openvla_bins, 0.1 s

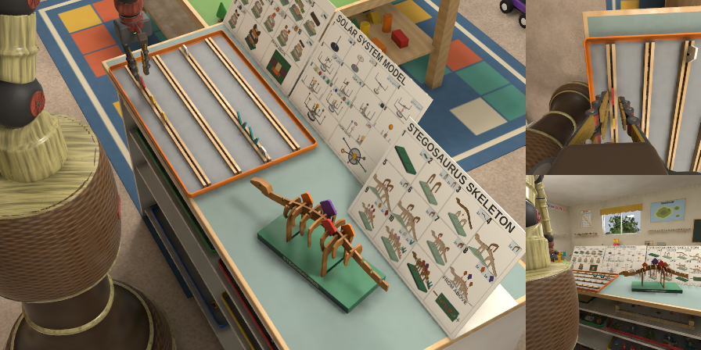R -354 -304 2159, 1 67 74, 88 -36 32, 20. Camera 1466, -1 -67 -74

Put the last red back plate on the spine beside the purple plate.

128 131 132 128 128 128 39
